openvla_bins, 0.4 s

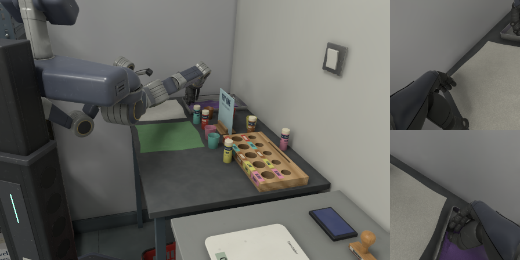R -32 -145 1596, -12 87 47, -21 -49 85, 7, tips 15 35 125, 21 57 125, 4 58 125, -13 58 122, -28 59 109. L -284 -139 1501, 3 89 46, 4 46 -89, 75, tips 15 -2 124, 21 -92 125, 4 -92 126, -13 -92 122, -28 -93 108. Base. Camera 1451, 3 -90 -44

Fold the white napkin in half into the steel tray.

129 121 125 129 128 128 18 128 129 128 128 128 128 128 128 128 128 128 128 128 128 128 128 128 128 128 128 128 200 128 128 128 128 128 128 128 128 128 128 128 128 128 128 128 128 128 128
